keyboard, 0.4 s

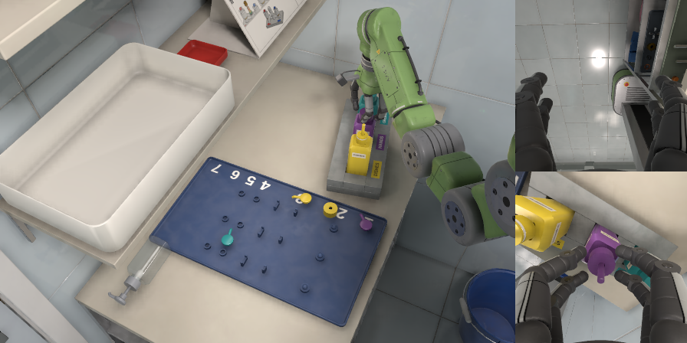R 226 873 913, 0 100 0, -24 0 97, 34, tips 18 -25 147, 18 25 146, -18 25 146, -18 -25 146. L -259 910 109, 0 100 0, 51 0 86, 126, tips 18 74 147, 18 -74 147, -18 -74 147, -18 74 147. Base. Camera 1873, -5 77 64, 100 7 0

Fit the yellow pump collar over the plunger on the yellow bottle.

R> a6 r42 s3
